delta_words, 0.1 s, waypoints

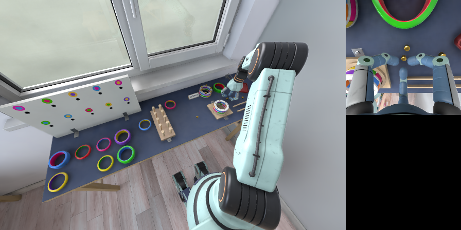R 399 617 572, -1 100 -1, 99 1 -15, 21, tips 0 -19 132, 16 9 133, -16 9 133. Base. Camera 640, 0 83 56, 100 0 0

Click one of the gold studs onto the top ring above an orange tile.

R down 18 tipaway 0 close 1t500500500i500500500m500500499 B500501500
